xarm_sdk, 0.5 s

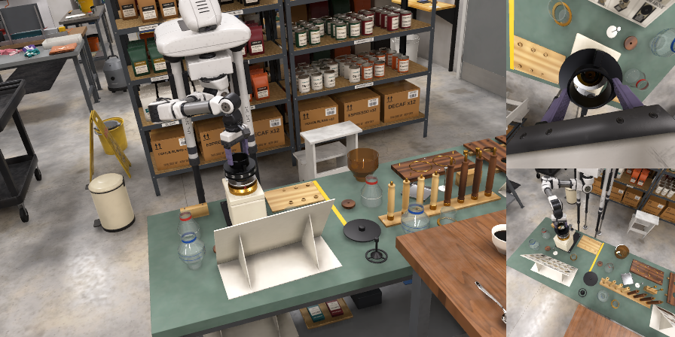R 728 -3 322, -1 0 -100, 58 -81 -1, 77. Base. Camera 2274 -205 1117, -87 14 -48, 23 97 -12
arm.set_servo_cartesian([728.2, -3.1, 321.8, -179.7, 0.5, 35.8])
arm.set_gripper_position(598)
base.move(0.0, 0.0, 0.0)

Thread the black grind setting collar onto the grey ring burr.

arm.set_servo_cartesian([728.5, -3.3, 315.2, -179.7, 0.6, 35.6])
arm.set_gripper_position(521)
base.move(0.1, -0.1, 0.0)
